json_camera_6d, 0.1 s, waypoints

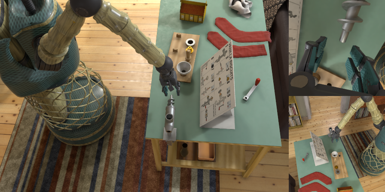R 149 -31 1602, 24 52 82, -96 4 26, 54. Base. Camera 1489, -9 -50 -86
{"arm": {"position": [0.149, -0.031, 1.602], "rotation": [-0.102, 0.856, -0.506, -0.965, 0.039, 0.260], "gripper": 0.054}, "base": [0.000, 0.000, 0.000]}

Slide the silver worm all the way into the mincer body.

{"arm": {"position": [0.149, -0.030, 1.601], "rotation": [-0.102, 0.857, -0.504, -0.965, 0.038, 0.261], "gripper": 0.014}, "base": [0.000, 0.000, 0.000]}
